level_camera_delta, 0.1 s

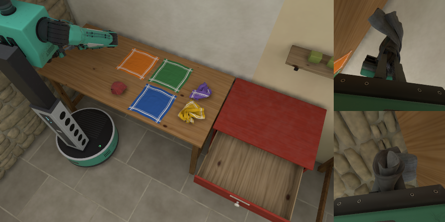R -843 1422 1573, -77 34 54, 18 93 -33, 16. L -859 1405 1514, 61 13 78, -34 -85 41, 12. Base. Camera 2385, -3 85 52, 100 4 0

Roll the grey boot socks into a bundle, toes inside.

R500500500500500500496 L499500500500500500503 B500500500
